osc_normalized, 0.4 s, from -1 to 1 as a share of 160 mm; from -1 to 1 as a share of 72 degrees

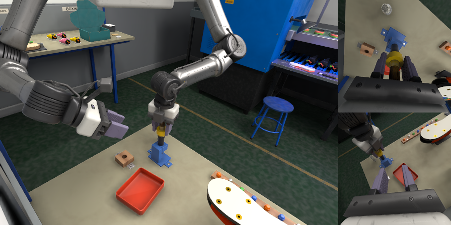R 443 -192 1093, 8 83 -56, 100 -9 0, 36. L 368 -18 977, 0 0 -100, 78 63 0, 38. Base. Camera 858 -296 1430, -71 43 -56, 47 88 8

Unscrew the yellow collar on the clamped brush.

[0.000, 0.000, 0.000, 0.000, 0.000, 0.000, 0.23, 0.000, -0.001, 0.008, 0.004, 0.004, 0.652, 0.31, 0.000, 0.000, 0.000]
